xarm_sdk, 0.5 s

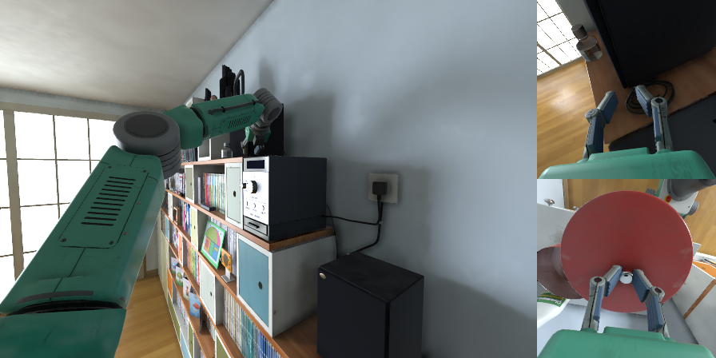R 348 -275 216, 0 -1 -100, 1 100 -1, 18. L 497 753 825, 25 81 -53, 96 -29 0, 31. Base. Head 55 3. Camera 97 78 760, 58 81 -5, 81 -58 0
right.set_servo_cartesian([348.0, -274.9, 216.1, -179.7, -0.1, 179.4])
right.set_gripper_position(136)
left.set_servo_cartesian([496.8, 752.6, 824.8, -179.8, -57.7, 72.9])
left.set_gripper_position(225)
base.move(0.0, 0.0, 0.0)
head.move(54.5, 2.8)

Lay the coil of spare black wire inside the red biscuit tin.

right.set_servo_cartesian([347.9, -275.5, 216.3, -179.7, 0.0, 179.4])
right.set_gripper_position(5)
left.set_servo_cartesian([496.3, 752.0, 807.3, -179.8, -57.7, 72.9])
base.move(-0.1, -0.2, 0.0)
